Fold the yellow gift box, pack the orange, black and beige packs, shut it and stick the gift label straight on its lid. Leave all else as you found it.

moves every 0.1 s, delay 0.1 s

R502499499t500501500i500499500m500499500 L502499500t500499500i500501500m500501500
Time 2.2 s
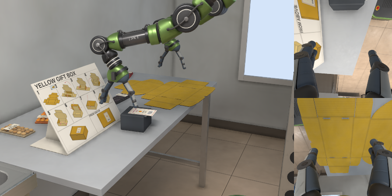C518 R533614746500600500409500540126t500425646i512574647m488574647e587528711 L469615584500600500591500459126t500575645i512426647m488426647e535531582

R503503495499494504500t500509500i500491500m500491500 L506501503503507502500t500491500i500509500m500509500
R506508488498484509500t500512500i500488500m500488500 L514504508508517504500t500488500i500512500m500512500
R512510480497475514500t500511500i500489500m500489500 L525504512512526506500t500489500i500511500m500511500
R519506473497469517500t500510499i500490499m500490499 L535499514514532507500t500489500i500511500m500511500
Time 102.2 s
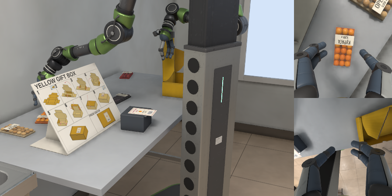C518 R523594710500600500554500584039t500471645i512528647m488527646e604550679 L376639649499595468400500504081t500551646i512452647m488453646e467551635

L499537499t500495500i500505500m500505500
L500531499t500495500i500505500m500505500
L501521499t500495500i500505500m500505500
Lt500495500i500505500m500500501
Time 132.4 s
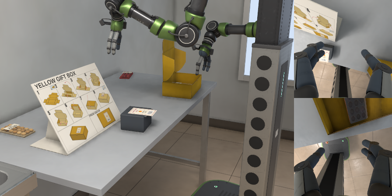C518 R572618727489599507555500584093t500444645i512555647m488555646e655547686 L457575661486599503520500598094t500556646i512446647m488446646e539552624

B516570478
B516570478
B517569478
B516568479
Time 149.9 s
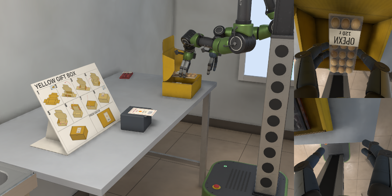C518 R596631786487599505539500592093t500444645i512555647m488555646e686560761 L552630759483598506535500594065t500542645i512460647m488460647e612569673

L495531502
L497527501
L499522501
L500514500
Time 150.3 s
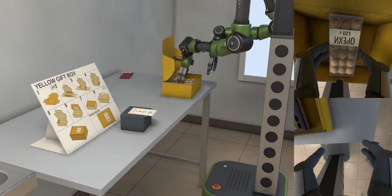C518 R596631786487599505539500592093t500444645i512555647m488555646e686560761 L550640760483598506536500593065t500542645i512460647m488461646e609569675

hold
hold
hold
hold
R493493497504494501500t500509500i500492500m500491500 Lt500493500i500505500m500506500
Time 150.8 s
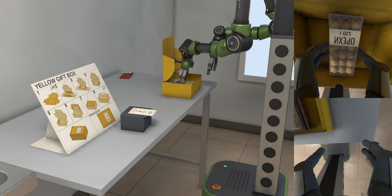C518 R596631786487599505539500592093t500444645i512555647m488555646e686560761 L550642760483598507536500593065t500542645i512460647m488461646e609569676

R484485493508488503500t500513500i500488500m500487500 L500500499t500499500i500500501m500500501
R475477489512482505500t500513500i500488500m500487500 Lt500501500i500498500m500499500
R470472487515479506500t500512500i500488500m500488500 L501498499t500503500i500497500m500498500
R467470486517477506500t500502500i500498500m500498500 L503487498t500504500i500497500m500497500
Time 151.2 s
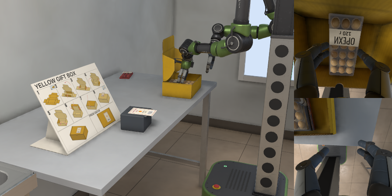C518 R591627784483598512527493596069t500457645i512543647m488542646e687561765 L550642760483598507536500593068t500544645i512458647m488459646e609569676

R465468485518475506500t500507500i500495500m500495500 L506475497t500507500i500493500m500492500
R465468484519475506500t500501500i500499500m500499500 L508463495t500505500m500493500
R465467484519475507500t500506500i500495500m500496500 L508458491501501500500
R465467483519475507500t500501500i500497500 L504461481503502499500
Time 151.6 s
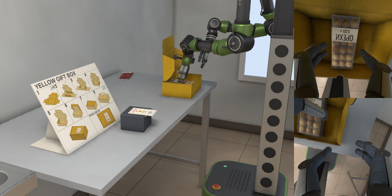C518 R580617780472593525502474597059t500462645i512539647m488538646e683563776 L552635759483598507536500593081t500550645i512452647m488452646e610569674

R465467483519475507500t500504500i500497500m500497500 L499469468505502498500
R465467483520475507500t500499500m500499500 L493476453508503497500
R465467483520476507500 L487482440509504496500
R465467483520476507500 L480489432510505495500
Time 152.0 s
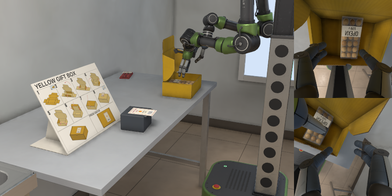C518 R568606775457583534479454586054t500465645i512536647m488536646e674566781 L551625749485598513538493592082t500550645i512451647m488451646e616569669

R465467483520476507500 L472495429510505493500
R465467483521476507500 L465503433510504491500
R465467484521477507500 L459508439509504490500
R465467484521477507500 L454511453508502489500
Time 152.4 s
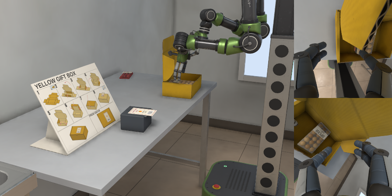C518 R557596770441571538463434566055t500463645i512536647m488536646e664568782 L543623728494597525542480589082t500550645i512451647m488451646e622568672

R465467484521477507500 L450512468506500489500
R466468484520478507500 L443512487504498488500
R468470484519479506500 L438512504503497488500
R472474486517482505500 L438511520502497488500
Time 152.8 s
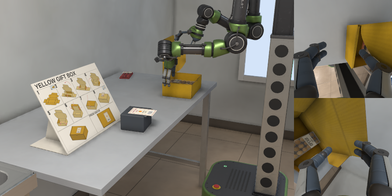C518 R545585765427558536455419539055t500463645i512536647m488536646e654569780 L527628718506595532538468587082t500550645i512451647m488451646e605569677

R476478489515485504500 L443510533502497488500
R484485493510490503500 L454509544501498489500
L465508549501499491500
R499496499 L477507547500499493500
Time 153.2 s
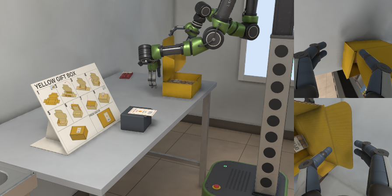C518 R537579761419549532454413519055t500463645i512536647m488536646e648569778 L509631728518592535531461587082t500550645i512451647m488451646e579564681

L486505540500500495500
L493503527500500497500
hold
hold
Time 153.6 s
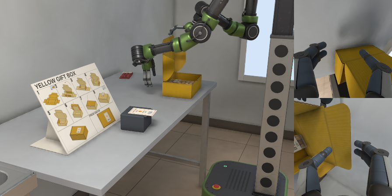C518 R537578761419549532454413517055t500463645i512536647m488536646e647569778 L504633740524591534529460587082t500550645i512451647m488451646e565558687

hold
L501499500
hold
R499500501t500504500i500496500m500496500 Lt500496500i500504500m500505500
R489503505500499500500t500505500i500495500m500495500 Lt500488500i500511500m500513500
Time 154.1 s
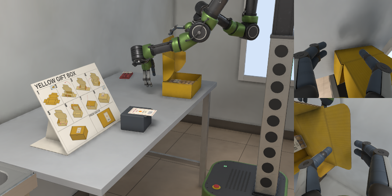C518 R537578761419549532454413517055t500463645i512536647m488536646e647569778 L504633741524591535529459587082t500550645i512451647m488451646e564557688

R479507509t500505500i500495500 L501498500t500488500i500511500
R476511510t500505500i500495500m500495500 Lt500488500i500512500m500512500
R479513508t500505500i500495500m500495500 Lt500488500i500512500m500512500
R488514506t500505500i500495500m500495500 Lt500488500i500512500m500512500
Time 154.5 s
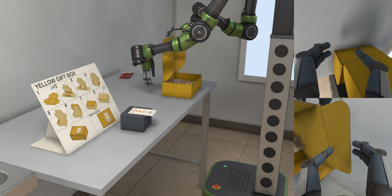C518 R532580763419549531454413517044t500469645i512531647m488531646e644569777 L504633741523591535529460587058t500538645i512462647m488464646e564557688

R495512503t500505500i500495500m500495500 Lt500488500i500513500m500512500
R505508500t500505500i500495500m500495500 Lt500488500i500512500m500511500
R513504496t500505500i500495500m500495500 Lt500496499i500504499m500503500
R522502492t500505500i500495500m500495500 Lt500498500i500503500m500502500
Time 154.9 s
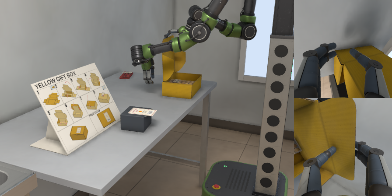C518 R529584764419549531454413517032t500475645i512525647m488525646e643569776 L503633741523591535529459587029t500524646i512477647m488478646e564558688

R530502489t500505500i500494500m500495500 Lt500497499i500503499m500502499
R536503487t500505500i500498500m500495500 Lt500491497i500508498m500507498
R540505485t500505500i500500499m500501500 Lt500499500i500501500m500501500
R541507485t500505500i500501500 Lt500496499i500504499m500504500
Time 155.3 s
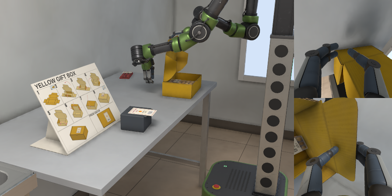C518 R536585761418549531454413517022t500481645i512520647m488520647e650569779 L504633741523591535529459587020t500519644i512482646m488481646e564558688

R541509485t500505500 Lt500503502i500498501m500499501
R537511487t500505500 Lt500498500i500503500m500502500
R533511488t500505500 Lt500502501i500498501m500499501
R527508491t500505500
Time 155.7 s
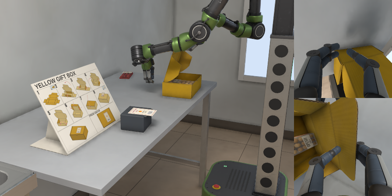C518 R547587757418549531454413517019t500486645i512522647m488522647e658569783 L504633741523591535529459587017t500518645i512483646m488483646e564557688

R521503493t500505500
R514500496t500505500i500499499 Li500499500
Rt500504498i500494498m500495499
R504500499t500508495i500490497m500491497
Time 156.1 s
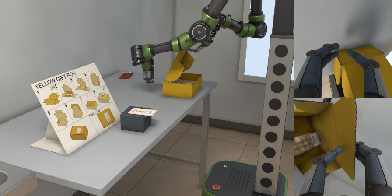C518 R556589754418549531454413517012t500493645i512522647m488523647e662568787 L504633741523591535529459587019t500519645i512482647m488482647e564557688

Rt500511493i500487496m500488496
hold
Ri500491497m500492498
hold
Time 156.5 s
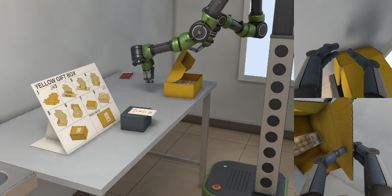C518 R556590754418549531454413517000t500499641i512515645m488516645e662568787 L504633741523591535529459587020t500519645i512482646m488482647e564557688

hold
R498499501503500508500 L503500504
R496498502506500516500 L506501509
R496499502508500522500 L509502516
R497501501509500524500t500506498 L512502521
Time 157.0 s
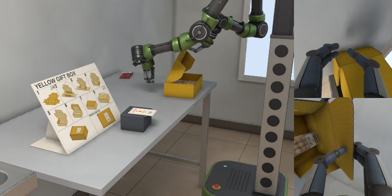C518 R555589754415540533462408514000t500499641i512516645m488516645e663568789 L504633743524591535529459587020t500519645i512482646m488482647e564558688

R499503501509500525500m500492497 L514503526
R501505500509500526500 L517504529
R504508499510499526500 L518505530
R506511497510499526500 L520505530
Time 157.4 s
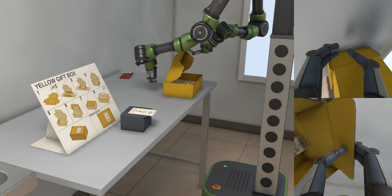C518 R554590755408513536488401505001t500499642i512517646m488518646e667567794 L508634751524591534529460587020t500519645i512482646m488482647e566558690

R509515496509499524500 L522505529
R510520495508499522500 L523505528500499500500
R509523495506499516500i500488496m500490496 L523504526
R507526496504499510500 L523504523
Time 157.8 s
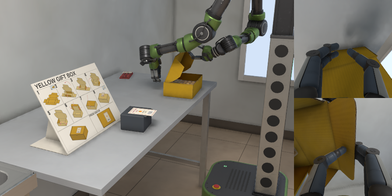C518 R557594754408486536513401495001t500500641i512518646m488518646e666566797 L515636760523591534529460587020t500519645i512482646m488482647e570559693

R502529498t500503499i500487495m500489496 L522504519
R498530501t500504498i500487495m500488496 L519503514
R494529504 L516502509
R490527505t500503499 L515502505
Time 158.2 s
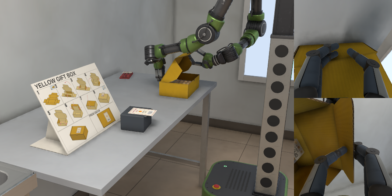C518 R558602753408479534520402493000t500502641i512516646m488517645e664567795 L521637766523591534529460587021t500519645i512482646m488480647e574561695

R489521506m500490497 L514502502m500503499
R489516505t500505498i500489496 L512502500
R492510503m500491497 Lm500504499
R495506502t500508496i500490497
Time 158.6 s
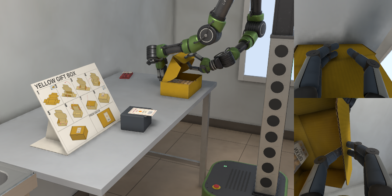C518 R554608755408479534520402493000t500498643i512515646m488516645e662567792 L524637767523591534529460587021t500519645i512482646m488480647e576562694

Lm500505499
hold
hold
R504495498498505496500t500507496i500492497m500493498 Lm500506499
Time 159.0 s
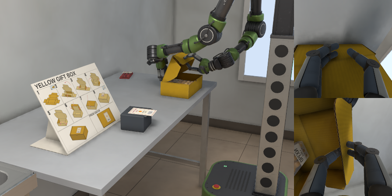C518 R554609755409479534520402492001t500498644i512516646m488517645e662568791 L524637767523591534529460587021t500519645i512482646m488480647e577562694

R508489496496509492500t500502498i500497499m500497499
R513482494494509486500t500499500i500501500m500501500 Lm500506499
R515477493493505482500t500498500i500502500m500503500
R519472491491502479500t500496500i500503500m500504500
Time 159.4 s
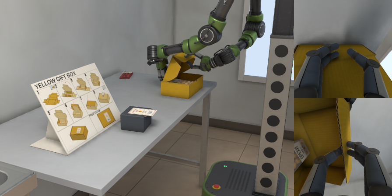C518 R556606754410488542512401495003t500497643i512517646m488518645e661568791 L524638767523591534529460587019t500519645i512482646m488483646e577562694

R522467490490501477500t500495500i500504500m500504500
R524463488489500477500t500482501i500511500m500510501 Lm500501500
R523461489489500477500t500482502i500512500 Lm500499500
R512455494490500478500i500507500m500505501
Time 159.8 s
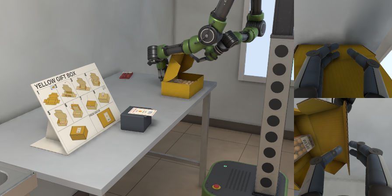C518 R562596751411514543487401506022t500486644i512525646m488525646e663567795 L525638767523591534529460587018t500519645i512482646m488485646e577563694

R497450501490500479500i500500501m500500501
R481455508490500480500t500497500i500495500m500496500 Lm500498500
R470466514490500481500i500494500m500495500 Lm500498501
R465483516492500483500t500499500 Lm500497501
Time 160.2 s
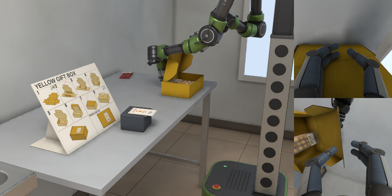C518 R561583752417539540464408517033t500476645i512527647m488526647e662568791 L525638767523591534528460587018t500519645i512482646m488484646e577562694

R466495516493500486500m500498500
R476501512496500491500
R487502507 Lm500497500
hold
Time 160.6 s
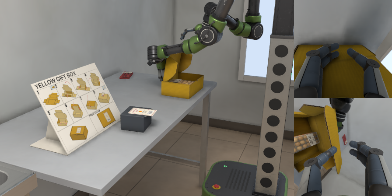C518 R551581756424554536451416523030t500476645i512524647m488524647e654569781 L525638767523591534528460587019t500519645i512482646m488483646e577563694

hold
R501500500500500500500 Lm500498501
Rt500499501 Lm500498501
R500499500
R498496502500501500500t500498501
R495492504500502500500
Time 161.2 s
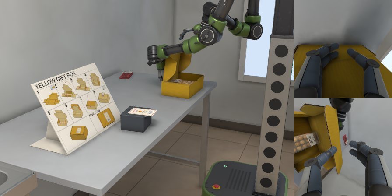C518 R551581756424555536450416523030t500476646i512524647m488523647e653569780 L525638767523591534528460587020t500519645i512482646m488482647e577563694

R493494505
R493497504t500499500
R495500503t500500499
R498500501t500501499
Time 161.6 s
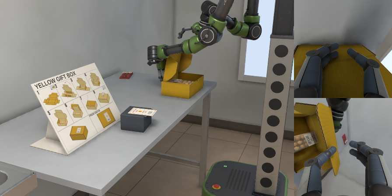C518 R549580758425555537451416524032t500475646i512524647m488523647e651569779 L525638767523591534528460587020t500519645i512482646m488482647e577563694

hold
Lm500499500
hold
hold
R497504502499500499500 L505499505500505500500
